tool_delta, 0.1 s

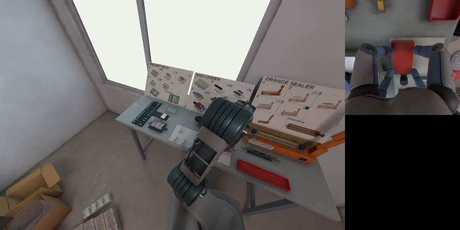R 320 629 375, 0 100 0, -95 0 -32, 74, tips 0 -46 157, 47 0 157, 0 47 157, -46 0 158. Base. Camera 1520, 0 71 70, 100 0 0

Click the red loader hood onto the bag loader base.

R500500501500500500478t500511497i483500496m500483496r516500496 B500500500
